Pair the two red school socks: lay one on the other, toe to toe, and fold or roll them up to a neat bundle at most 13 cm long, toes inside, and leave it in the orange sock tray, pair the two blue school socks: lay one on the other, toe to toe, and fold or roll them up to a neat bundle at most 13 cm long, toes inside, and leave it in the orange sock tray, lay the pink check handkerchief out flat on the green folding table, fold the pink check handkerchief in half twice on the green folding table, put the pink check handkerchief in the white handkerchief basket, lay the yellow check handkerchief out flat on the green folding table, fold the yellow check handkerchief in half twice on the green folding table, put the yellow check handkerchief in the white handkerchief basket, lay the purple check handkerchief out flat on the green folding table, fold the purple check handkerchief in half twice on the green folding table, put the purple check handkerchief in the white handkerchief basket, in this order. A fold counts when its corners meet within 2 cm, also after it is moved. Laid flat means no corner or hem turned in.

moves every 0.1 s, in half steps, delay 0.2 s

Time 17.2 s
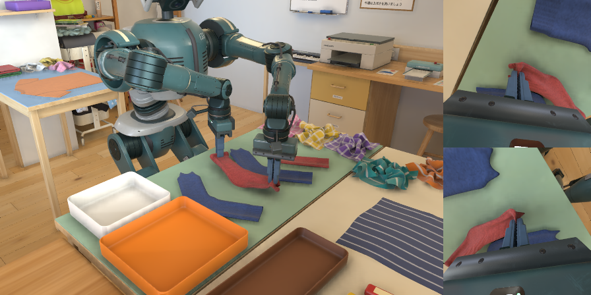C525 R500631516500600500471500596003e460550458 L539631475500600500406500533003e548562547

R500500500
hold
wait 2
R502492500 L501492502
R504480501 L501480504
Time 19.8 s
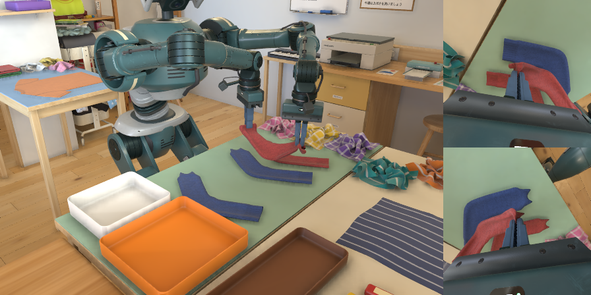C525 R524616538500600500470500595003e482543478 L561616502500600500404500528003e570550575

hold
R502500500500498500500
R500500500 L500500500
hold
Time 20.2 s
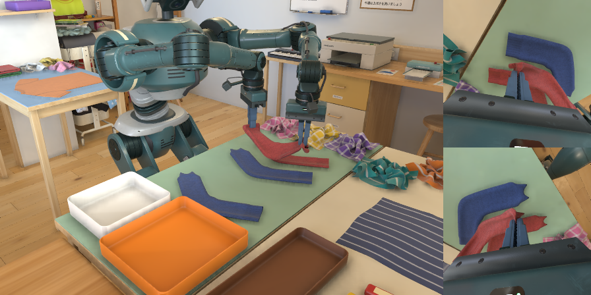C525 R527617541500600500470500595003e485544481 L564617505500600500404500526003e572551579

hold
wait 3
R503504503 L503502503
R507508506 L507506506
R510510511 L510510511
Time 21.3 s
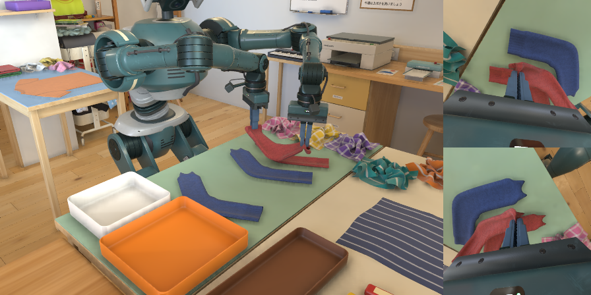C525 R529620543500600500469500595003e487546483 L566620508500600500404500526003e573552581

R518520519 L518518517
R516518518 L518518519
R516520518 L516520518e505500514
R518520517 L516520517e505504514
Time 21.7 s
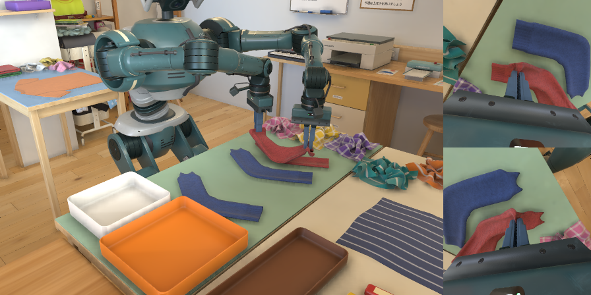C525 R533624547500600500469500595003e490549488 L570624512500600500404500526003e575554585

R516520517 L516520517e505508514
R515522516 L515522516
R513524514 L513522514500498500500
R513524514 L511524513
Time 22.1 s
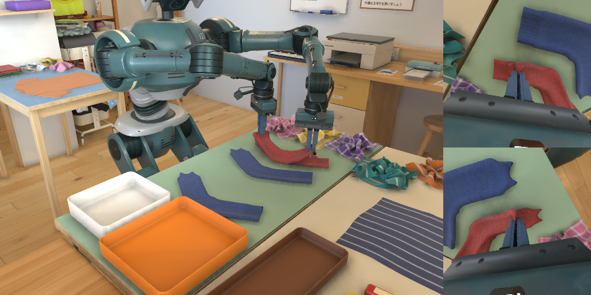C525 R537628551500600500469500595003e493552493 L574628516500600500404500526003e576555588

R512526511 L511524513500498500500
R508524510 L510524511
R506522508 L508522508
R505518505 L505518505500498500500
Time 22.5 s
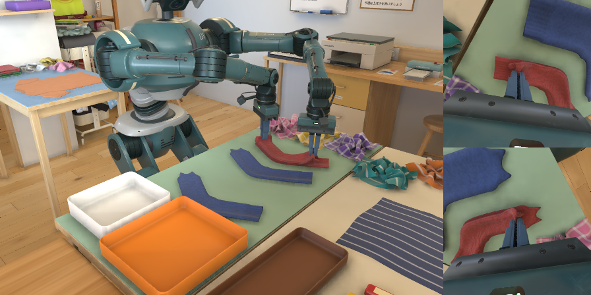C525 R539634554500600500469500595003e495556496 L576633519500600500403500525003e576558590

R503514503 L503512503
L502506500
L502502500
hold
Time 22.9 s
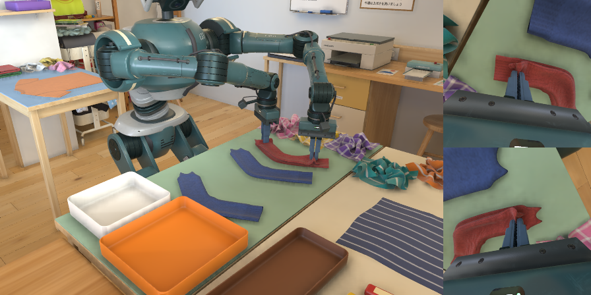C525 R540637555500600500469500595003e496559498 L577637520500600500403500524003e577560591

R500500500
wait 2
R500500502500500500510 L500500498500500500510
R499500504 L502500499500500500509
R498500508 L504500499
R498500508500500500510 L507500498500500500510
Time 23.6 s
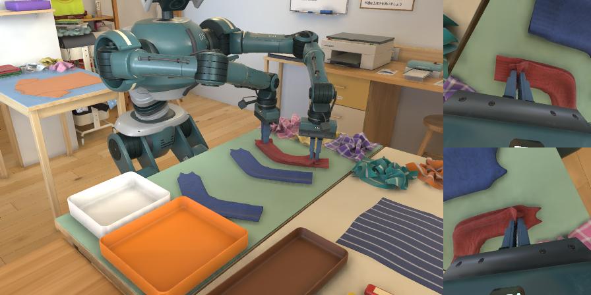C525 R540637555500600500469500595009e496559499 L577637519500600500403500524010e577560591

R498500510 L509500496
R496500509500500500511 L509500496500500500519
R495500511 L509500498
R497500512500500500511 L511500499500500500511
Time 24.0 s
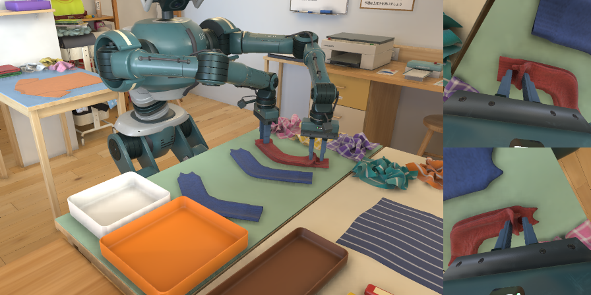C525 R540637557500600500469500595027e496559500 L579637519500600500403500524027e576560591

R498500510 L511500497
R498498510500500500504 L511498497500500500504
R498490510 L513492497
R498480510 L513484499
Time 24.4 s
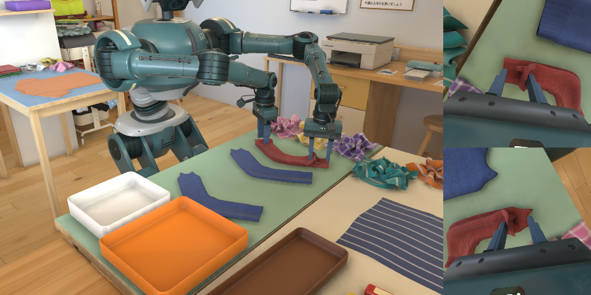C525 R539637559500600500469500595046e497559501 L581637518500600500403500524045e576561590

R496472509 L513476497
R494468507500500500504 L513470497500500500504
R495466503e499488498 L511466497e500480500
R496468501e497478497 L509468498e500478498
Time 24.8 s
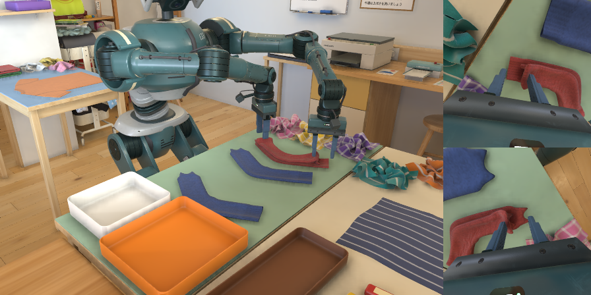C525 R538633561500600500469500595049e497557502 L584633518500600500403500524049e576560590

R496472501e498474500 L505472497
R496480499 L502478499
R498490500 L502490500
L502496500
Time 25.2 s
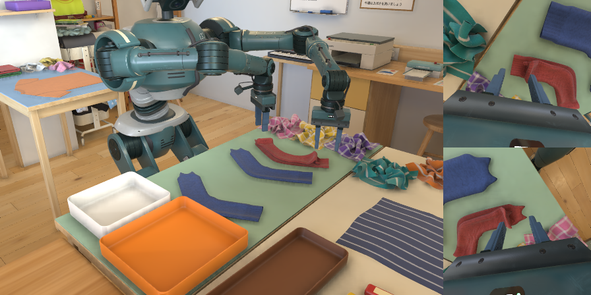C525 R537626562501600500469500595050e496552501 L586626517500600500403500524049e576556590

hold
hold
R501504494500500500496 L493504502500500500497
R505510487500500500489 L484508506
R508516484 L478514507500500500493
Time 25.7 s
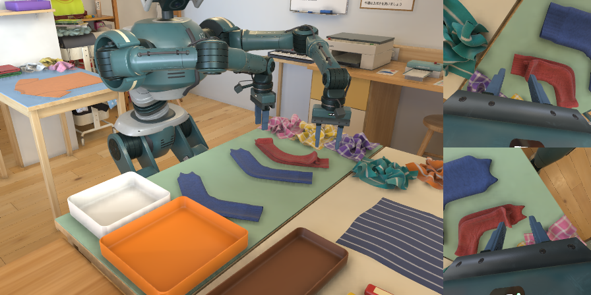C525 R537625561500600500469500595050e496552501 L586625517500600500403500524049e576555590

R507520481500500500494 L475518508500500500486
R507522481 L477522509
R506522485 L482522506
R504524491 L486526505
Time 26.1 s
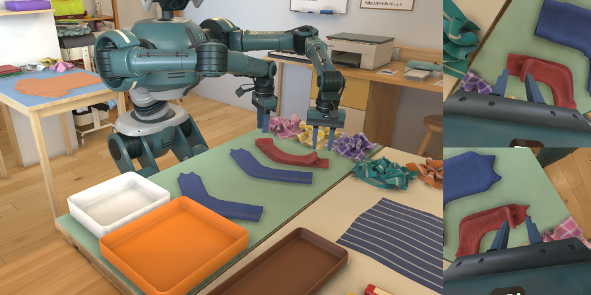C525 R538628559500600500469500595034e496553499 L582627519500600500403500524035e577556591

R502526492 L489528503
R501524494 L493524502
R501518496500500500497 L496520501500500500497
R500510498
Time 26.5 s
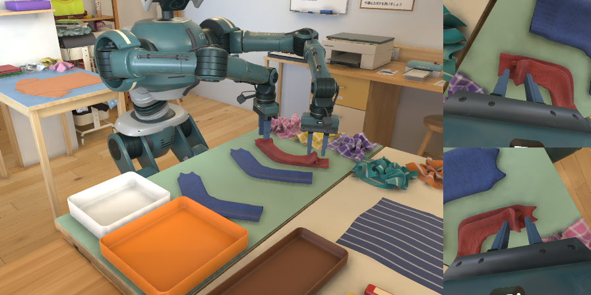C525 R539634556500600500469500595032e496556498 L578633520500600500403500524032e577558592

L500504500
hold
R500500500500500500471 L500500500500500500471
hold
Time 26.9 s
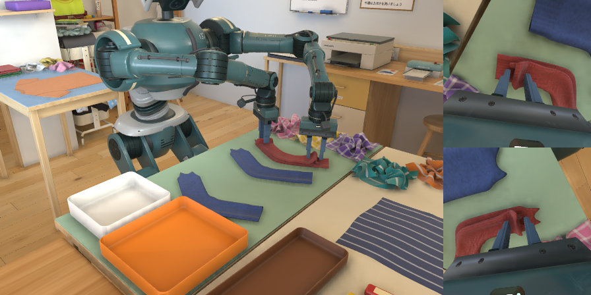C525 R539636555500600500469500595029e496558498 L578636520500600500403500524029e577560592

hold
hold
hold
hold
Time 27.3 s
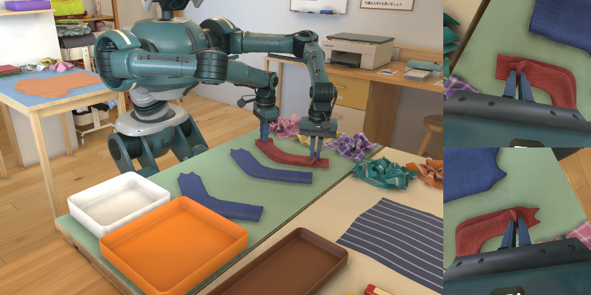C525 R539636555500600500469500595004e496558498 L578636520500600500403500524004e577560592

R500498500
R500492502 L502494499
R500486502 L502486499
R500482502 L502480499
R500478502 L502478499
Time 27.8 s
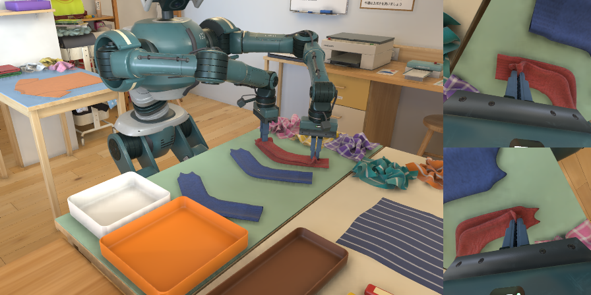C525 R539636555500600500469500595003e496557498 L578636520500600500403500524003e577559592

R499476504 L503478497
R497478503 L503478497
R498480501 L502478499
R500484502 L500482498
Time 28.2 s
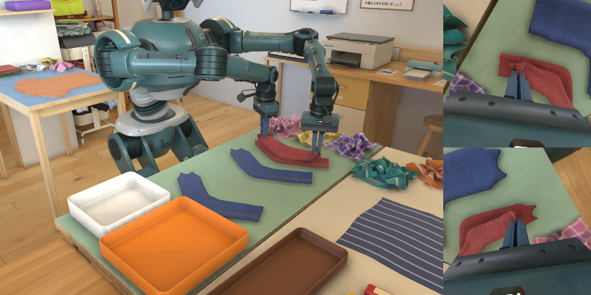C525 R539631556500600500469500595003e496555498 L579631519500600500403500524003e577558592

R500492502 L500492498
hold
R500500500
hold
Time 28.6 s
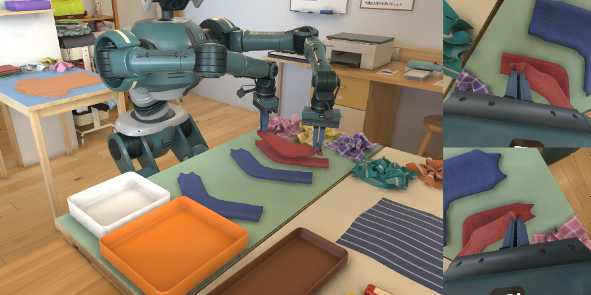C525 R539628556500600500469500595003e495553498 L579628519500600500403500524003e577556592

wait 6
R497500495 L497500497
R492500490 L492500492e498494493
R489500487 L486500488e497494489
R487500484 L485498486e496496484
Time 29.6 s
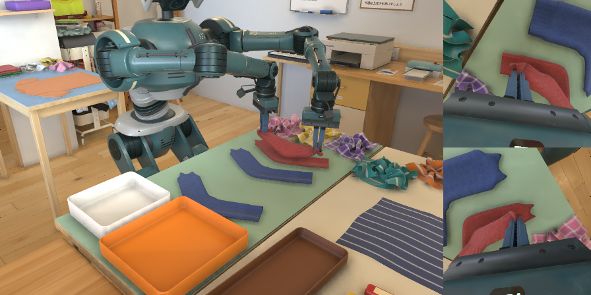C525 R539628556500600500469500595003e495553497 L579628519500600500403500524003e577556592

R488500483 L483498485
R486498480 L483498485
R486498480 L483500485
R486500482 L483502485
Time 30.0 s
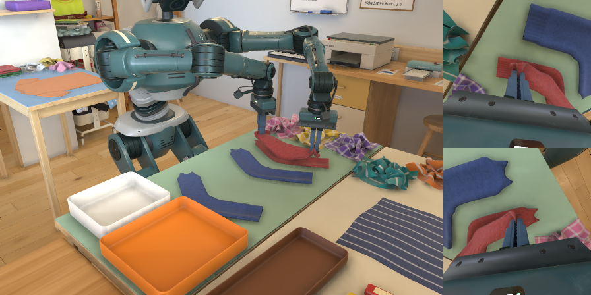C525 R536628553500600500469500595003e493552494 L575628516500600500403500524003e576555589

R489502485 L485500488
R493502488 L486500490
R494506490 L489506493
R494514492 L491512494
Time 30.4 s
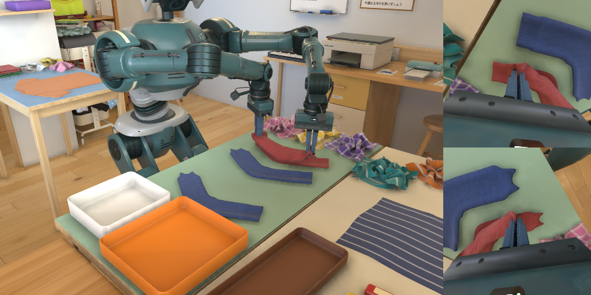C525 R533628549500600500469500595003e491552490 L572628513500600500403500524003e575556586

R497518495 L493516496
R500516498 L496518499
R507512506 L503514505
R513508514 L511508513
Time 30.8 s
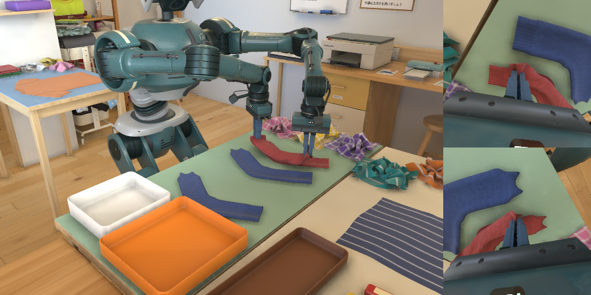C525 R532630547500600500469500595003e491553488 L570630512500600500403500524003e574557584

R518504519 L516504518
R519502521 L520502519
R517500521 L518502519
R515500516 L515500516
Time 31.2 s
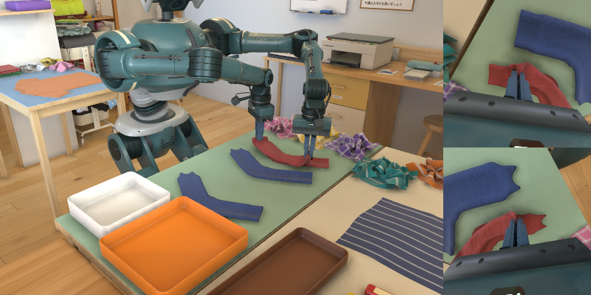C525 R534632549500600500469500595003e492555491 L571632513500600500403500524003e575558586

R513500514 L513500514e503490513
R512500511 L512500511e502490509
R508500508 L510500509e502496509
R507500506 L506500508e502504507
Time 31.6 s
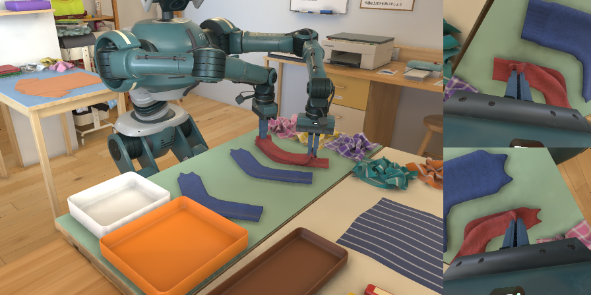C525 R538632553500600500469500595003e495556495 L575632518500600500403500524003e576557590

Le501500504
hold
R500500500
hold
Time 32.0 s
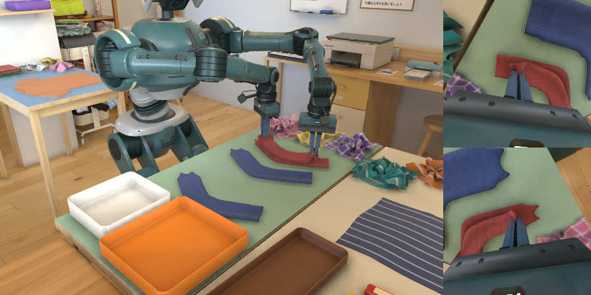C525 R539632554500600500469500595003e495556497 L577632519500600500403500524003e577557591

hold
R497500497 L499500498
R495500495 L495500495
R493500494 L493500494
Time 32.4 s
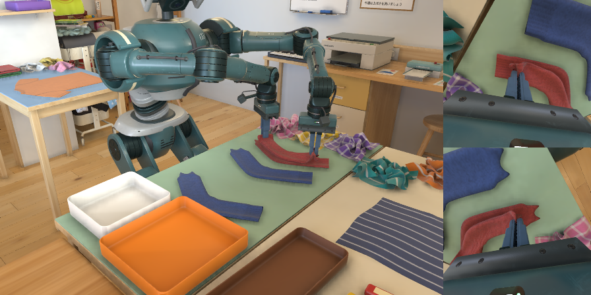C525 R539632554500600500469500595003e495556497 L576632519500600500403500524003e577557591

R493500494500500500540 L493500494500500500540
R497500495500500500540 L497500497500500500540
R500500498500500500540 L499500498500500500540
R500500500500500500534 L500500500500500500535
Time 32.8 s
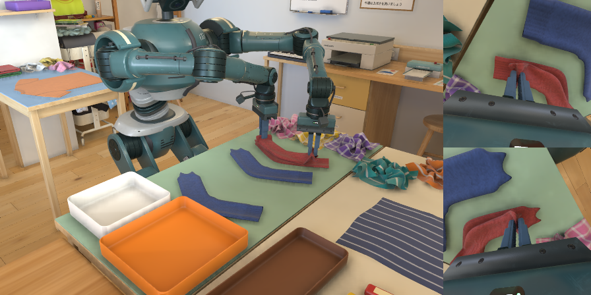C525 R538632553500600500469500595012e495556496 L575632518500600500403500525010e576557590

L500500500
hold
hold
hold
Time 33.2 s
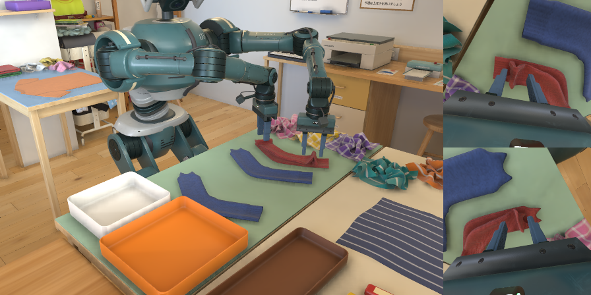C525 R538632553500600500469500595048e494556495 L575632518500600500403500525046e576557590

R500498502 L502498500
R498490508 L509490498
R496480516 L517478498
R493472521 L523472498
R492468523 L528468497
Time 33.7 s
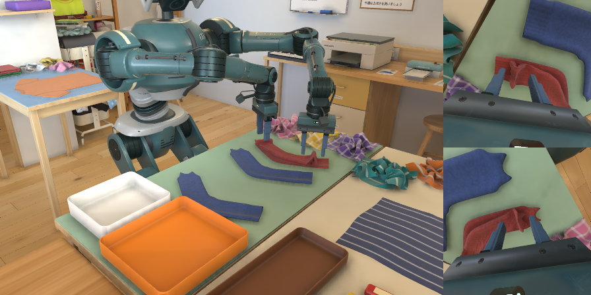C525 R538631554500600500469500595050e495555496 L576631518500600500403500524050e576557590

R493468521 L526470496
R496474517 L519474497
R497486512 L511486499
R499496504
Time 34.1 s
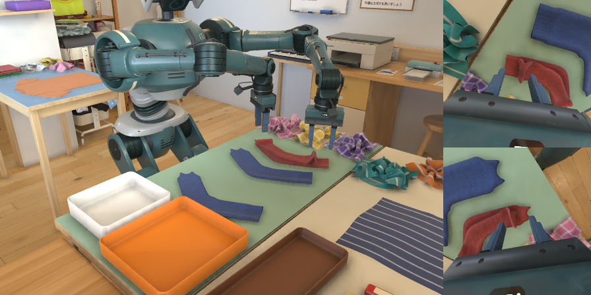C525 R536625558500600500469500595050e495552498 L581625517500600500403500524050e576555590

L502500500
hold
R500500500500500500497 L500500502500500500497
R503504497 L495504505
R506510493500500500492 L490510508500500500494
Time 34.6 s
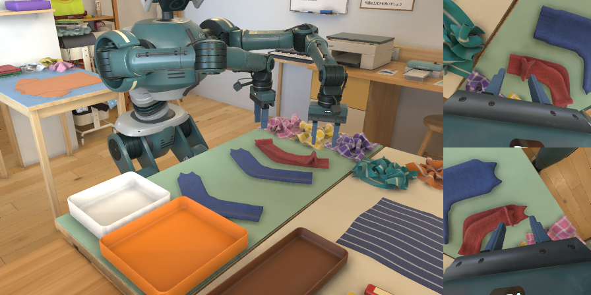C525 R536623560500600500469500595050e495551498 L583623517500600500403500524050e576554590

R509516490 L487516511
R509520488500500500493 L484520513500500500493
R509524488 L484524513
R509526490500500500495 L485526511500500500495
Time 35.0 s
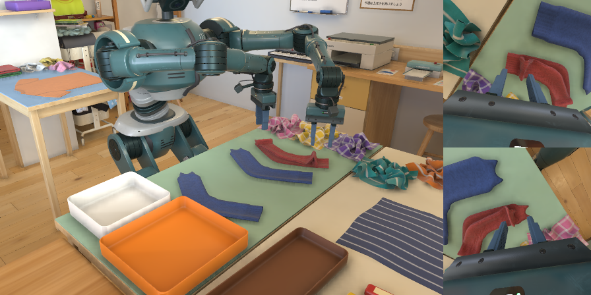C525 R537625558500600500469500595042e495552498 L581625518500600500403500524041e577555592

R509530490 L487530509
R506532491500500500496 L490532506500500500497
R503532495 L493532502e499506496
R501528496500500500495 L494528500500500500494
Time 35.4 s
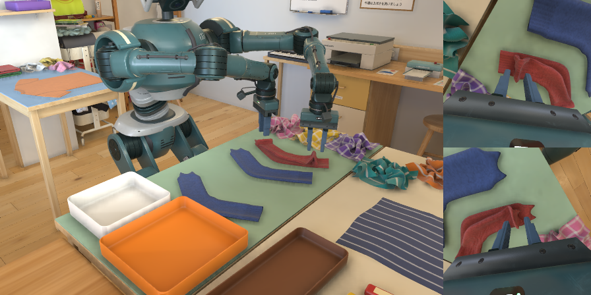C525 R539630556500600500469500595030e495556498 L578630521500600500403500525029e577557593

R500520498 L496520501
R500512500500500500495 L498514501500500500495
R500510500 L500508500
R500508500500500500497 L500506500
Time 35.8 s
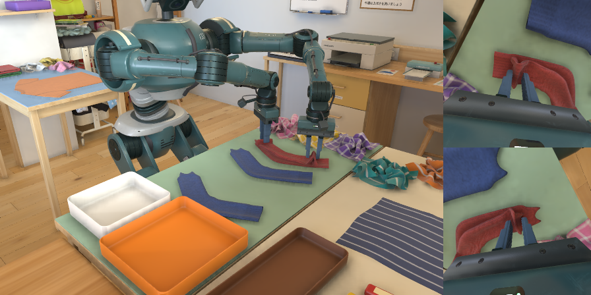C525 R540636555500600500469500595021e496559498 L576637521500600500403500524020e577559592

R500508500 L500508500500500500497
R500508500 L500508500
R500506500 L500508500
R500506500 L500508500
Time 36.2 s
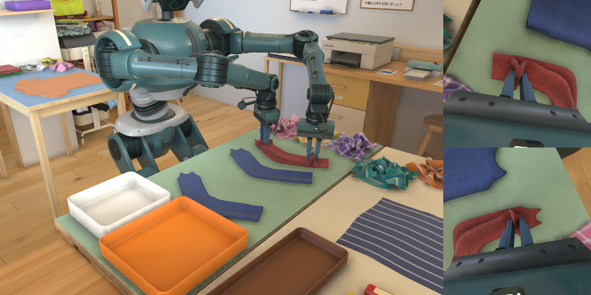C525 R540638555500600500469500595013e496560498 L576638521500600500403500525012e577560592

R500506500 L500506500
R500506500 L500504500
hold
hold
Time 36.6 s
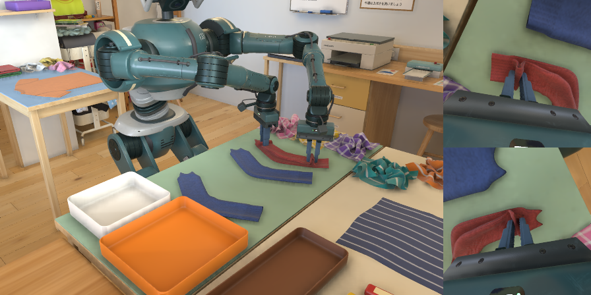C525 R540640555500600500469500595013e496561499 L576640521500600500403500525012e577561592

R500502502500500500506 L502504500500500500506
R499502504500500500511 L504504499500500500512
R499502506 L507502498
R499502506500500500506 L507502498500500502508
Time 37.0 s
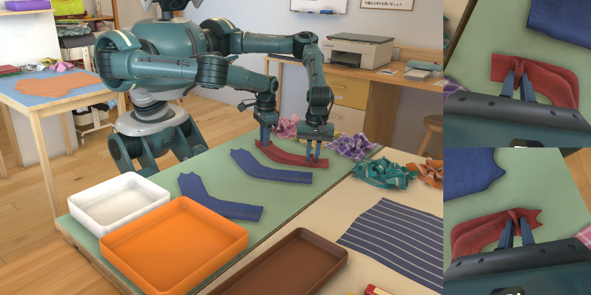C525 R540640555500600500469500595020e496561499 L577640521501600500403501525018e577561592

R499502506 L506502500
R499502506500500500505 L506502500500500500505
R496502507 L507502498
R496504507500500500506 L507502498500500500506
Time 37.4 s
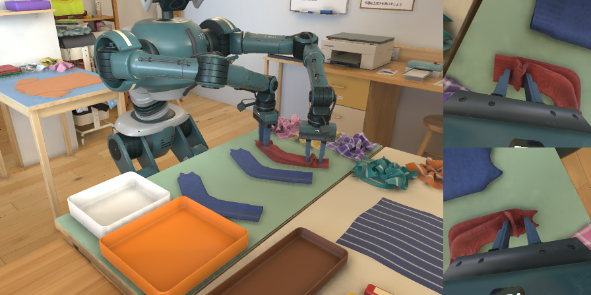C525 R539640557500600500469500595034e496561500 L578640521500600500403500525034e577561592

R498504508 L507502498
R499502506500500502505 L506502500500500500506
R496502507 L506502500
R497504505502500500505 L507502498500500500506
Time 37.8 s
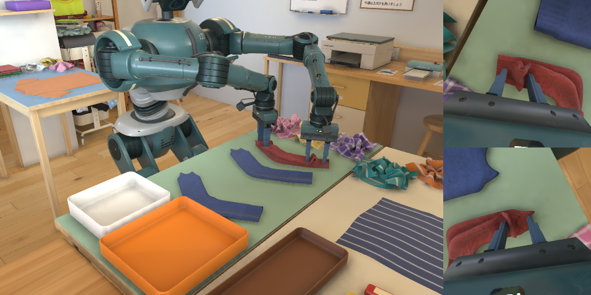C525 R539640558501600500469501595045e497561500 L579640520500600500403500524045e577561591

R498504508 L507502498
R499502506 L505502497
hold
hold
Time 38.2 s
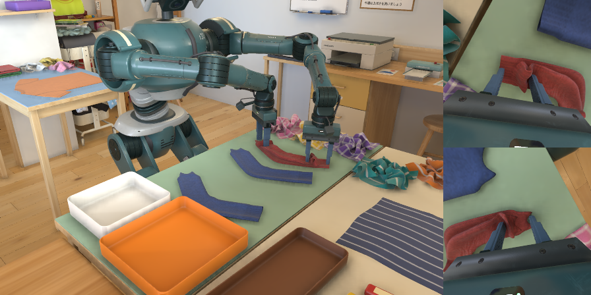C525 R538640559500600500469500595051e497561501 L581640520500600500403500524053e577562591

hold
R497504503498500500503 L506502500500500500505
R497504505496500499506 L511502499501500502511
R497502505e502510507 L509502498501500504500e499502496
R497502503496500499500e500516502 L507502498501500504504
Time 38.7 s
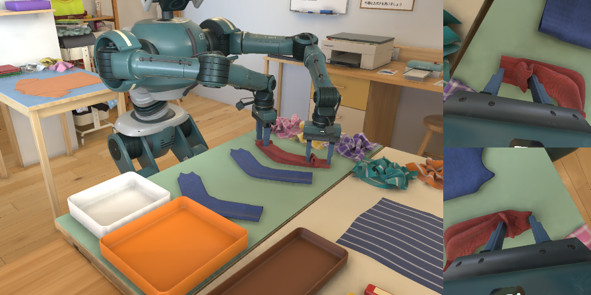C525 R538640559501600500469501595051e497561502 L581640520500600500403500524054e577562591

R500504502496500499500 L505502497501500504500
R500504502496500499497 L502504499501500504494
R500504500 L500504500
R500504498500500500495 L496502501500500500491
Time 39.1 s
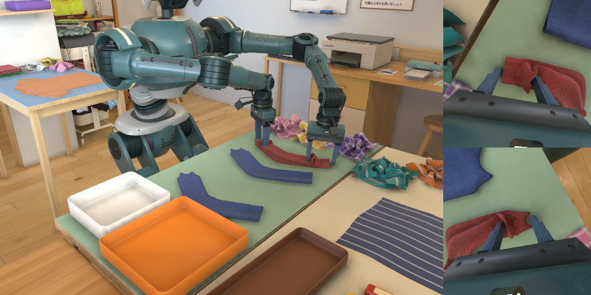C525 R538640560502600496469505595057e497562503 L583640519496600501403496524068e576562589

R501502496 L493502502
R501502494501500502495 L495502503500500500493
R501502494 L494502500
R501504494502500500495 L496502501500500500494
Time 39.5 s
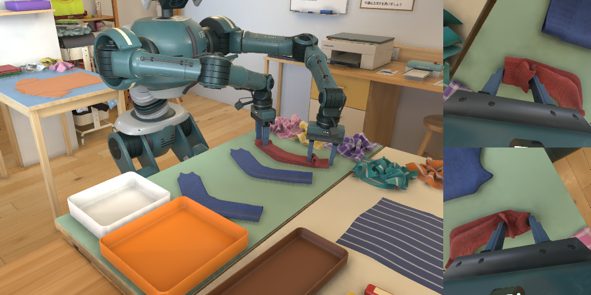C525 R538640560502600494469506595049e497562503 L582640520495600501403495524057e576562589

R501504494 L494502500
R501504494500500500495 L496502501500498498494
R502504492 L495502503
R501504494502500500495 L495502503500500500494
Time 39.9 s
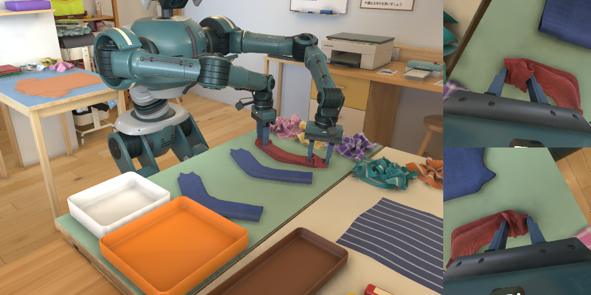C525 R538640559502600495469505595039e497562503 L581640520494600501403494525044e576562590

R501504494 L496502501
R501504496502500500495 L496502501500500500493
R501504494 L493502502
R501504496500500502494 L496502501498500500494
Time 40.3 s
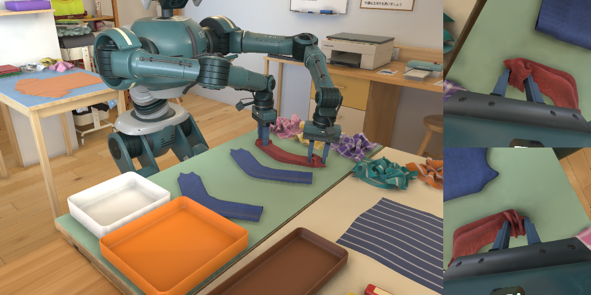C525 R539640558502600495469505595029e497562502 L580640520495600502403494524033e576562590

R501504494 L496504501
R501504496502500500495 L496504501500500500494
R501504494 L493504502
R501504496502500500495 L495504503500500498493
